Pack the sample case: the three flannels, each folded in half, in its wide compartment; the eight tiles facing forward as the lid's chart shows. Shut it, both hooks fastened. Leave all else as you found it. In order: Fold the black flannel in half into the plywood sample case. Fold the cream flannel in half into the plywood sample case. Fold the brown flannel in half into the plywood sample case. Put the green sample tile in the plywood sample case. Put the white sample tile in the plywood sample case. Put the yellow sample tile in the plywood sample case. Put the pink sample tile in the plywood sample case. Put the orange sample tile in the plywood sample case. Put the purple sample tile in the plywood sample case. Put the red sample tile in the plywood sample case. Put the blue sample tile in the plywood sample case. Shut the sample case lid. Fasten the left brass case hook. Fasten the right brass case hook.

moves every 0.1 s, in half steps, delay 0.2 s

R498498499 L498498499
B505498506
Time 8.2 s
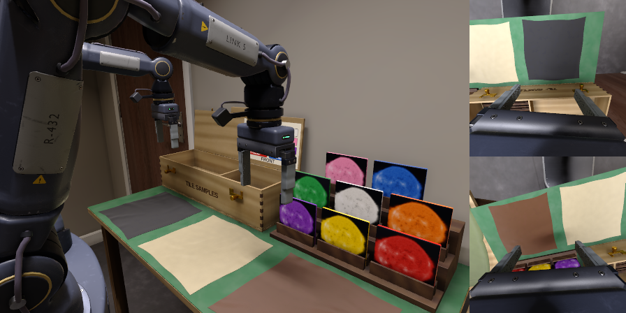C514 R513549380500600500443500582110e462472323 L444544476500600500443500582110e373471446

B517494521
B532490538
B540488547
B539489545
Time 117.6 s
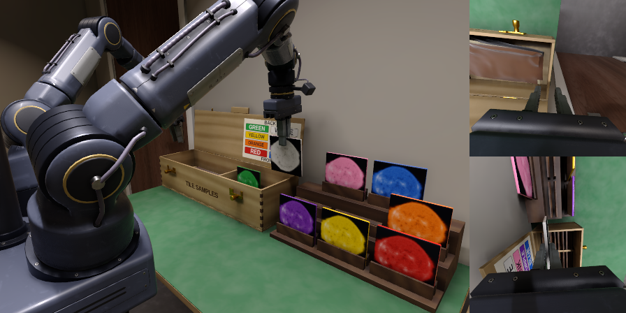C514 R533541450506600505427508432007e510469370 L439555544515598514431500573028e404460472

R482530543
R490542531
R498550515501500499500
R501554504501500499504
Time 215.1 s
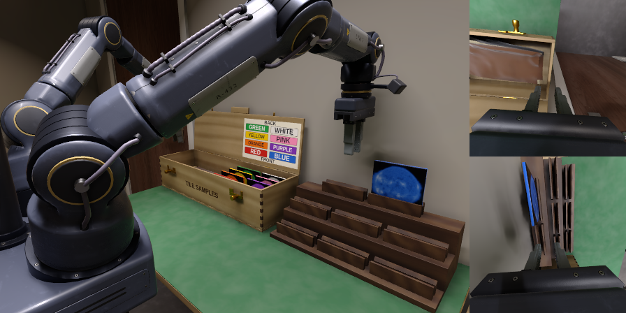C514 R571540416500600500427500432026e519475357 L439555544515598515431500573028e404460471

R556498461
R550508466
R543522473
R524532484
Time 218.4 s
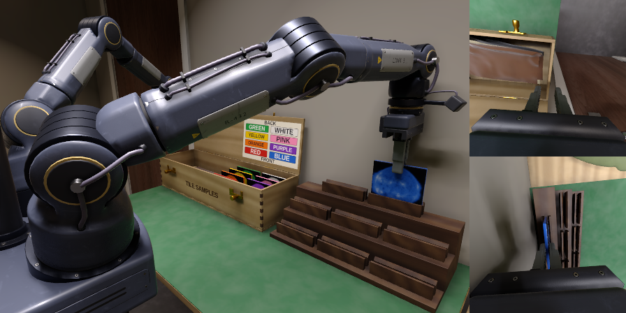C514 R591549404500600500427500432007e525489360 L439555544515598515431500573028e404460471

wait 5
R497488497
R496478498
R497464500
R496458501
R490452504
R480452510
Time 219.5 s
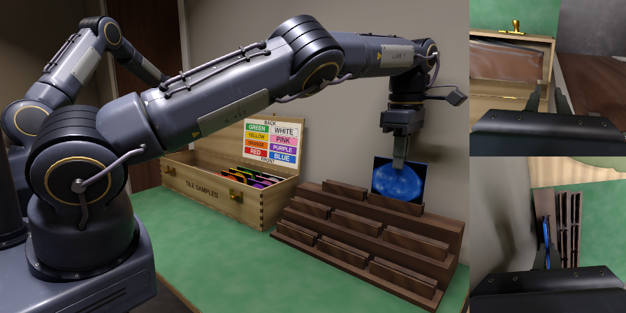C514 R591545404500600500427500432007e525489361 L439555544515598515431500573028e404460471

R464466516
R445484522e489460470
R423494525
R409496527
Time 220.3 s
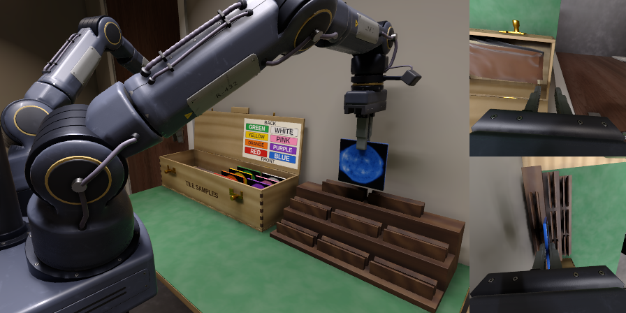C514 R570536412500600499427500432007e518472353 L439555544515598515431500573028e404460471

R398500545
R398502545
R400502547
R402502547
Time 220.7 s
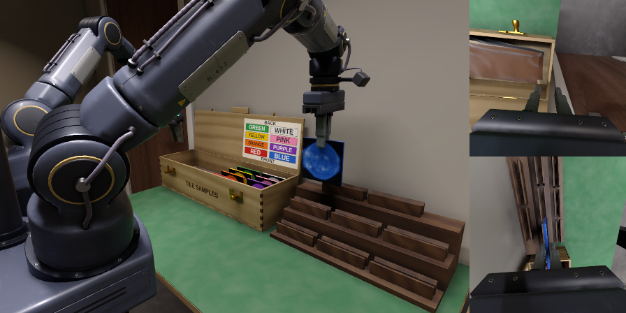C514 R550537421500600500427500432007e512464353 L439555544515598515431500573028e404460472

R409504549
R415504549e491502532
R424504547
R432504544
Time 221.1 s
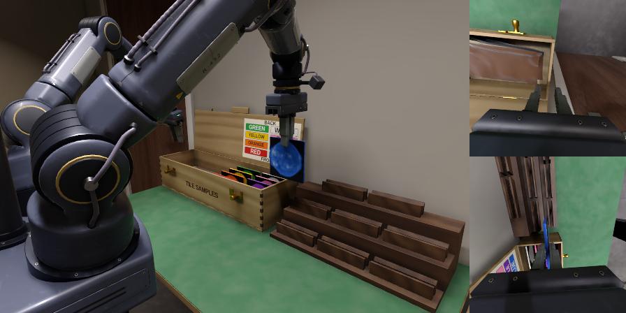C514 R530538431500600500427500432007e508461358 L439555544515598515431500573028e404460472

R438504545
R447506542
R461504532
R473502521
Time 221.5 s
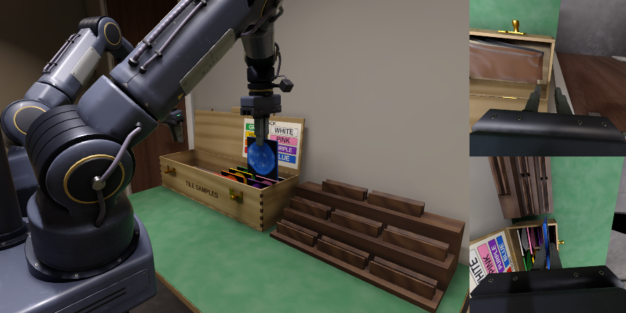C514 R516539441500600499427500432007e506462365 L439555544515598515431500573028e404460471

R487500509
hold
hold
hold
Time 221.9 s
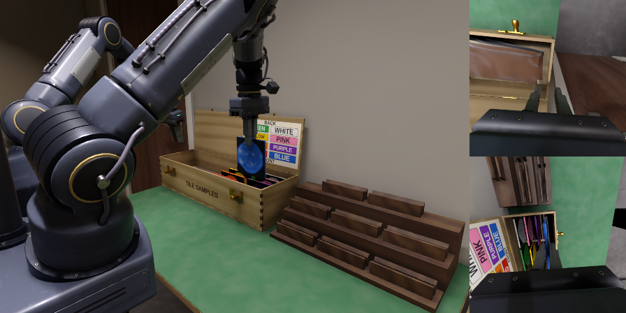C514 R510540446500600499427500432007e504462370 L439555544515598515431500573028e404460471

hold
hold
R500498497
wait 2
R500508497
R500522497
R500540497
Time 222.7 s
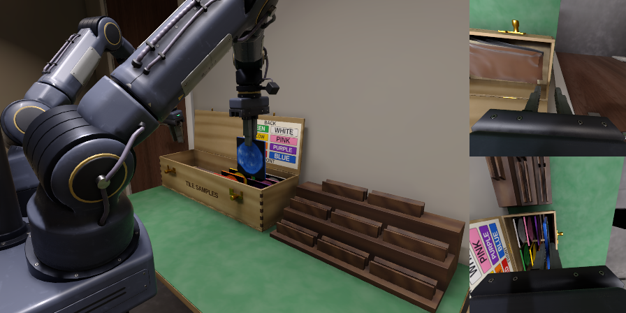C514 R510540446500600499427500432007e505462370 L439555544515598515431500573028e404460471

R499548499
R499552499
R500552497
R502552496
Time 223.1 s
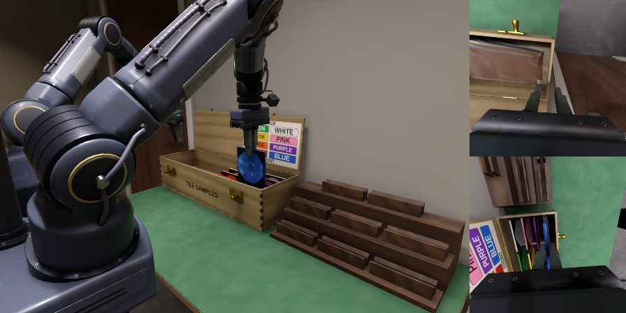C514 R510549446500600499427500432007e506465372 L439555544515598515431500573028e404460471

R502550496
R500540494
R502526496
R500512497
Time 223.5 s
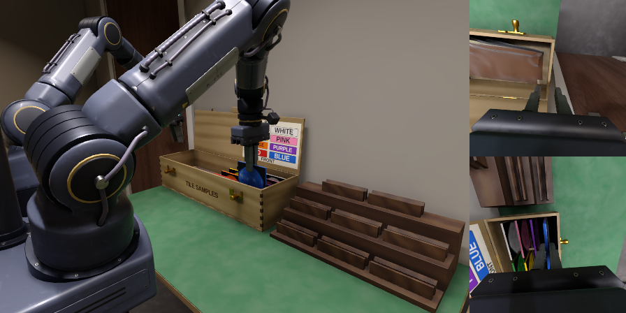C514 R510560446500600499427500432007e508469374 L439555544515598515431500573028e404460471

hold
hold
hold
hold
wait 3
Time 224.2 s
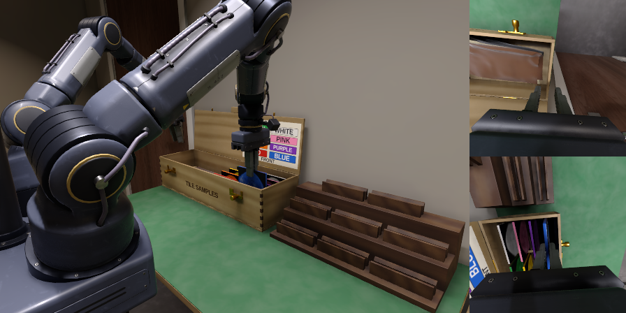C514 R510562446500600499427500432007e509470375 L439555544515598515431500573028e404460471

hold
R499502496
R497504497
R497508497
R499508499
R499510499
R499510499
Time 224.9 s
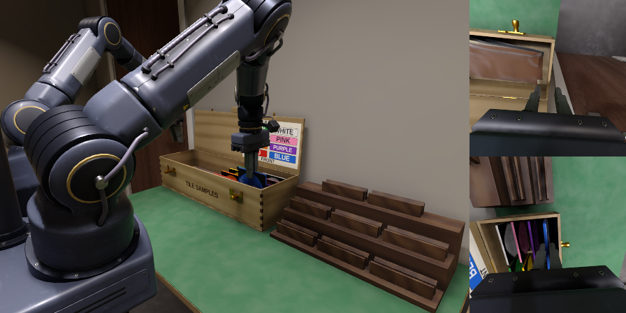C514 R510564446500600499427500432007e509470375 L439555544515598515431500573028e404460471

R499510499
R500510497e508512500
R500510497
R499510496
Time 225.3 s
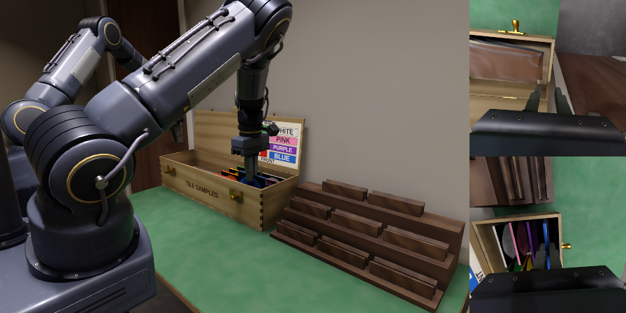C514 R510566446500600500427500432007e509471376 L439555544515598515431500573028e404460471

R497508497
R499510499
R499510499
R499510499
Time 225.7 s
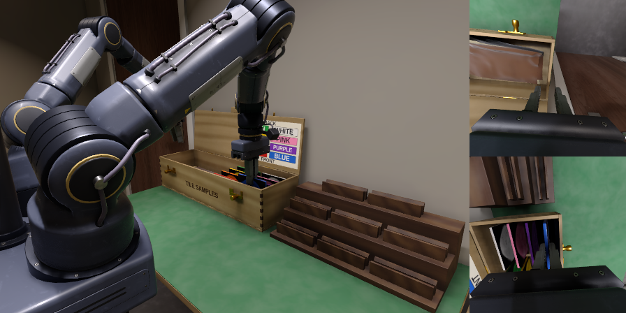C514 R510569446500600500427500432007e510473376 L439555544515598515431500573028e404460471

R500510497
R500510497
R500510497
R500510497
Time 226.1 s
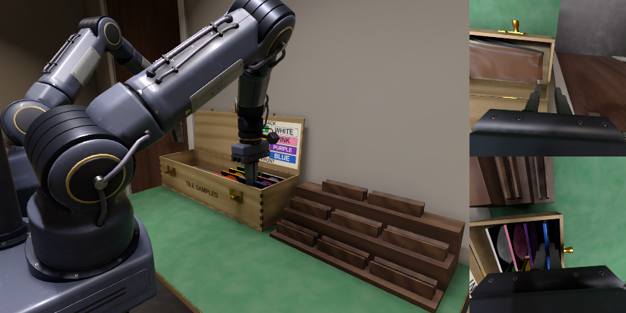C514 R510571446500600500427500432007e511474377 L439555544515598515431500573028e404460471

R499510496
R497508497
R499506499
hold
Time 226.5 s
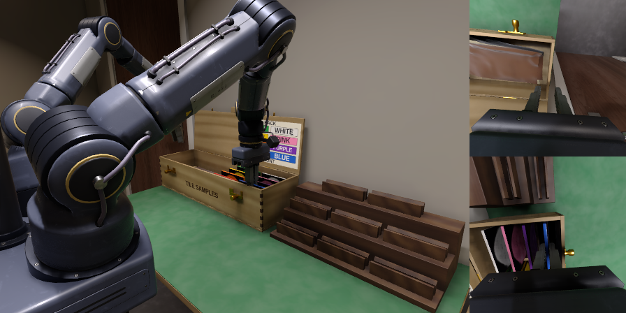C514 R510574446500600500427500432007e511475378 L439555544515598515431500573028e404460471

hold
hold
R500498497500500500509
hold
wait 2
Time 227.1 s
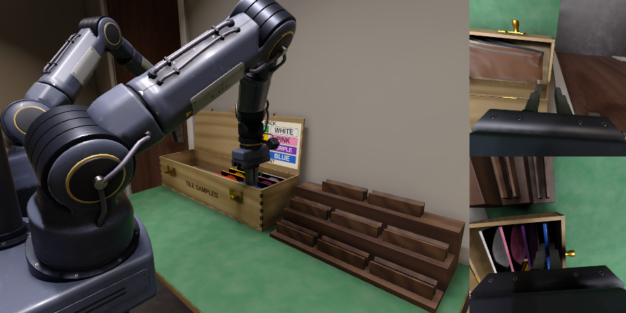C514 R510575446500600499427500432007e511476378 L439555544515598515431500573028e404460471

R499498499
hold
hold
R499482499
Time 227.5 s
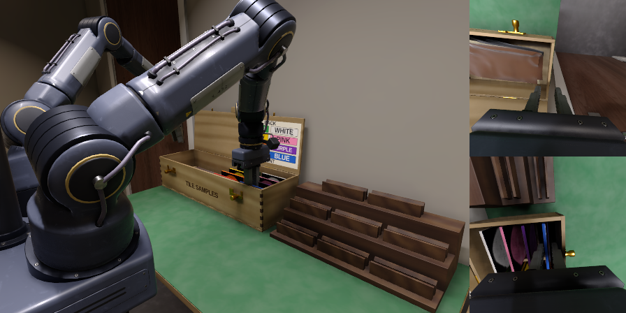C514 R510574446500600499427500432016e511476378 L439555544515598515431500573028e404460471

R499464499
R499448499
R499444496
R499454496501502499500
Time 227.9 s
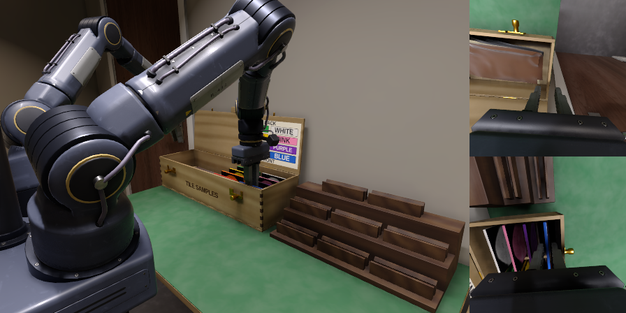C514 R510571446500600500427500432016e511474377 L439555544515598514431500573028e404460471

R498468494501504499500
R492480491503512500500
R490484485504520499504
R487488479504526496500
